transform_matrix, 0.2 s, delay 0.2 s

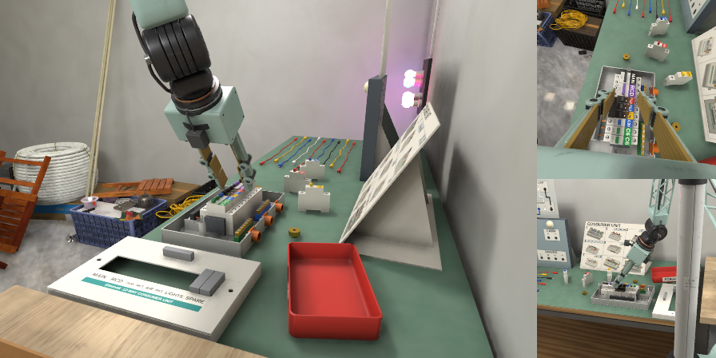R 602 597 951, 0 57 -82, 100 0 0, 58. Base. Camera 937 -92 1202, -32 89 -31, 94 34 0
matrix: -0.002 1.000 -0.004 0.602 0.825 0.004 0.566 0.597 0.566 -0.002 -0.825 0.951; gripper: 0.058
base: 0.000 0.000 0.000

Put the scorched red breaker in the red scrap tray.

matrix: -0.002 1.000 -0.002 0.602 0.825 0.003 0.566 0.597 0.566 -0.001 -0.825 0.946; gripper: 0.018
